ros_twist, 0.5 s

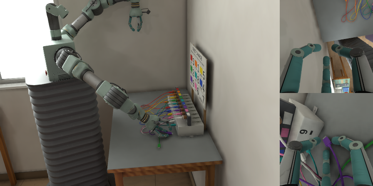R 520 -421 21, 73 -26 -63, -60 22 -77, 32, tips 0 -24 147, 21 11 146, -22 12 146. L 599 176 528, 0 0 -100, 0 -100 0, 30, tips 0 23 147, 20 -11 147, -20 -11 147. Camera -118 -1737 902, 32 86 -39, 93 -37 -7

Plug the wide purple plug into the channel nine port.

right_twist: {linear: {x: 0.003, y: -0.007, z: 0.001}, angular: {x: 0.24, y: 0.17, z: 0.05}}
right_gripper: {position: 0.035}
right_thumb: {thumb_x: 0.000, thumb_y: 0.000, thumb_z: 0.000}
right_index: {index_x: 0.000, index_y: 0.000, index_z: 0.000}
right_middle: {middle_x: 0.003, middle_y: 0.000, middle_z: 0.003}
left_twist: {linear: {x: 0.000, y: 0.000, z: 0.000}, angular: {x: 0.00, y: 0.00, z: 0.00}}
left_gripper: {position: 0.031}
left_thumb: {thumb_x: 0.000, thumb_y: 0.000, thumb_z: 0.000}
left_index: {index_x: 0.000, index_y: 0.000, index_z: 0.000}
left_middle: {middle_x: 0.000, middle_y: 0.000, middle_z: 0.000}
